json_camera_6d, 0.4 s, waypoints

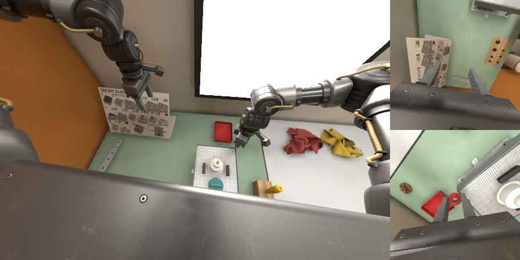R 218 64 648, 0 51 86, -56 71 -43, 28. L -197 -118 530, 0 52 85, -17 84 -51, 67. Base. Camera 1600, 0 -52 -86
{"right": {"position": [0.218, 0.064, 0.648], "rotation": [0.832, 0.477, -0.284, -0.555, 0.714, -0.426], "gripper": 0.028}, "left": {"position": [-0.197, -0.118, 0.530], "rotation": [0.986, 0.141, -0.090, -0.167, 0.843, -0.512], "gripper": 0.067}, "base": [0.000, 0.000, 0.000]}

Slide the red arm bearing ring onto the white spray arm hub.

{"right": {"position": [0.155, 0.083, 0.571], "rotation": [0.832, 0.474, -0.289, -0.555, 0.711, -0.431], "gripper": 0.000}, "left": {"position": [-0.198, -0.118, 0.530], "rotation": [0.986, 0.141, -0.090, -0.167, 0.843, -0.512], "gripper": 0.067}, "base": [0.000, 0.000, 0.000]}
